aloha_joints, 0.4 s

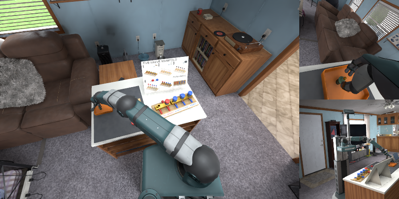R joints -51 82 48 13 0, 523 593 893, 0 0 -100, 63 78 0, 27, tips 15 26 124, 24 68 125, 7 68 125. Torso joints 801. Base. Head 0 56. Camera 11 174 1744, 56 0 -83, 0 -100 0
[-0.888, 1.431, 0.832, 0.231, 0.002, 0.28, 0.015, 0.026, 0.124, 0.024, 0.068, 0.125, 0.007, 0.068, 0.125, 0.801, 0.000, 0.000, 0.000, -0.001, 0.980]

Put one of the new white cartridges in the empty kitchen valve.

[-0.811, 1.206, 1.221, 0.071, 0.005, 0.34, 0.015, 0.023, 0.124, 0.024, 0.070, 0.125, 0.007, 0.070, 0.125, 0.801, 0.000, 0.000, 0.000, -0.004, 0.980]
